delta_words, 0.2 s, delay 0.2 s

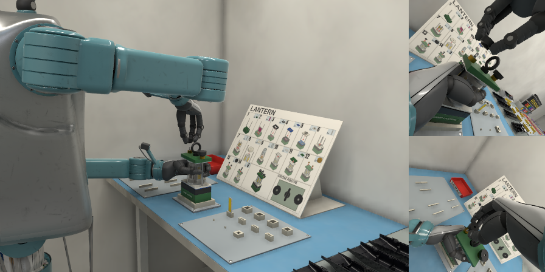R -44 262 1185, 0 100 0, 59 0 81, 18, tips 15 30 124, 24 63 125, 6 63 125. L -6 353 1124, 60 1 -80, -80 2 -60, 9, tips 20 -38 122, 24 -69 124, 6 -55 123. Base. Camera 455, 0 21 98, 100 -1 0

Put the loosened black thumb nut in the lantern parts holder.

R right 9 up 17 near 62 close 15t503512497i499493498m500495498 L left 3 down 12 tipnear 1 tipleft 1 close 9t498476490i498508499m499511494
